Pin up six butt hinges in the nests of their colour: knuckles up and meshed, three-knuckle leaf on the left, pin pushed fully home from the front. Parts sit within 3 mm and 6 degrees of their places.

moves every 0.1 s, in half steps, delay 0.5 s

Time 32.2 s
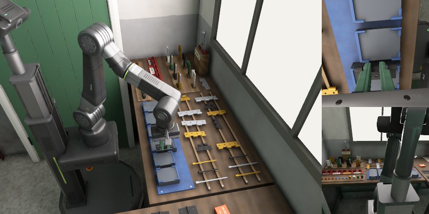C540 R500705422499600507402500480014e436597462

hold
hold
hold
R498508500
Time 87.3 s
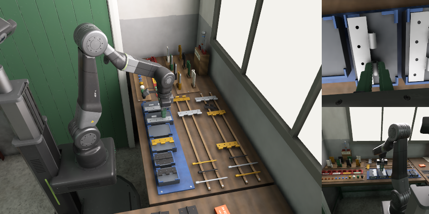C540 R498712484496600499480501598010e432596460

hold
R502500500500500500510
hold
hold
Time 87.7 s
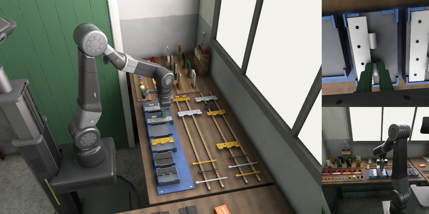C540 R498713484499600499481501598010e432596460

hold
R500498500
R500486500
R504472502
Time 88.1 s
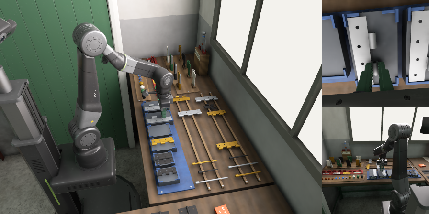C540 R498713484499600499481501598011e432596460

R533468507
R568474515
R599488524502500500500
R614498531
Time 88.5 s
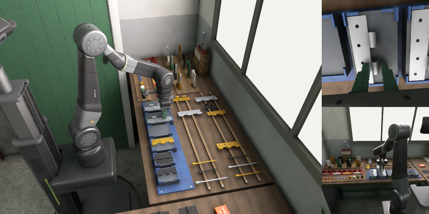C540 R499713484499600499481501598020e432596460

R607500527500502500500
R589500523
R558506514
R529510507
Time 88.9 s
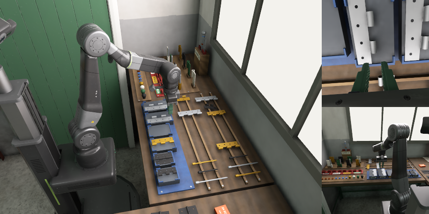C540 R509707487500600499481501598020e435597460

R510506501502500498500
hold
hold
hold
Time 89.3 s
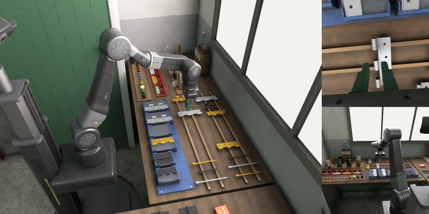C540 R531707493499600499482501598020e452604468

R498510500
R498524500
R500536498
R498540498
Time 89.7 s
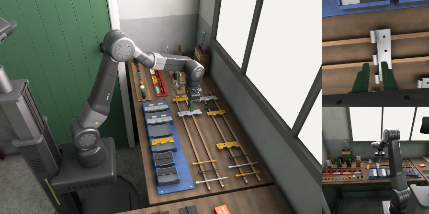C540 R534708493500600500481500598020e456606469

R498532498
R498522498
hold
hold
R500502500
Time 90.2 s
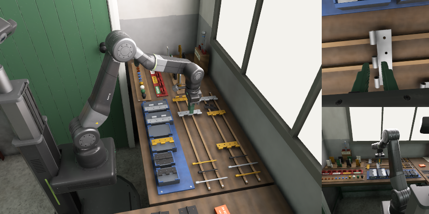C540 R534712493500600500482500598020e458608470

R500504500
hold
hold
R500504500500500500479
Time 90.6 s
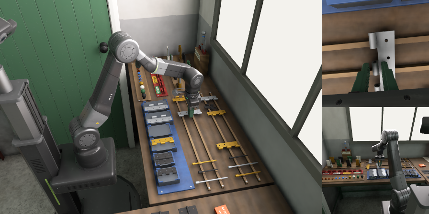C540 R534719493500600500482500598020e459609471

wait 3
R498504498
hold
R498496498
R498482498
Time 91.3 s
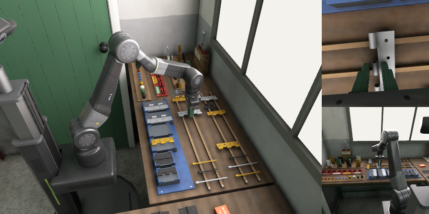C540 R534719493500600500481500598016e460609471

R490460497
R475440493
R446444485
R409470479
R387490473
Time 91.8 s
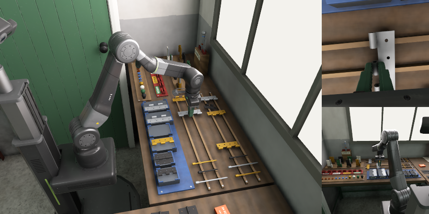C540 R534718493500600500481500598011e460609471

R380496470500498500500
R388498471
R405500476
R430502483
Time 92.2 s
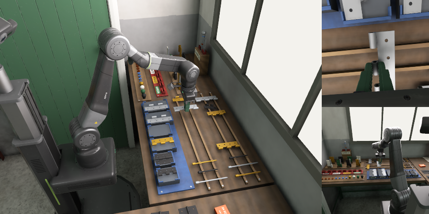C540 R525708491500600500482500598011e451604468

R457504488
R477506494
hold
hold
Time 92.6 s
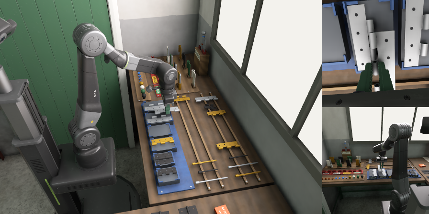C540 R500708485501600500481500598011e432596459

hold
hold
hold
R498502498502500500500
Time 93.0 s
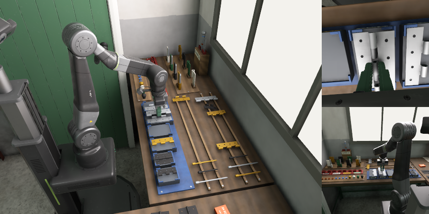C540 R492709483500600500481500598011e424594455

R498508498
R498508498
R500506500
R502502500
R504502500
R506502499
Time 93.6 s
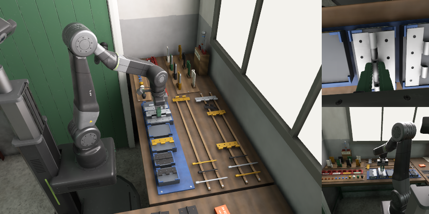C540 R492709483500600501481499598011e424594455

R504502500
R502500502
hold
R500500500502498500500
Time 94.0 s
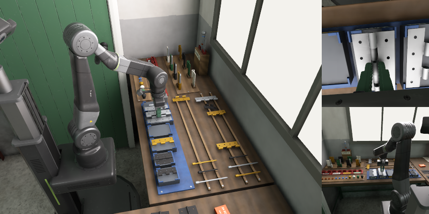C540 R492710483500600501481499598011e425594455

R496500498
R496502498500500502500
R496502498498500504500
R498504500498500504500
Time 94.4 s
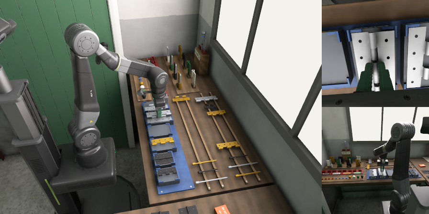C540 R492711483500600501481499598011e426594456

R500504500
R502504500500500502500
R504502500
R502502500500500498500
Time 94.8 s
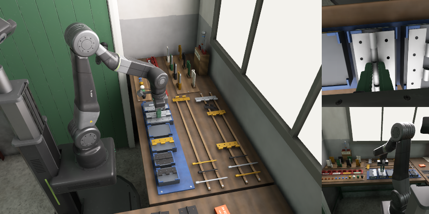C540 R492711483499600501480498598011e426594456

R502502500502500496500
R502502500502500496500
R500502500502500496500
R500502500
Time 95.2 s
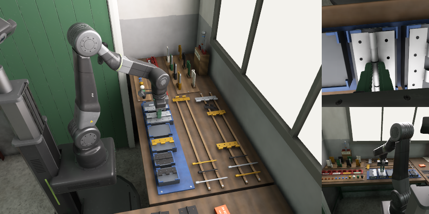C540 R492712483497600501480499598011e428594457

hold
hold
R500498500
hold
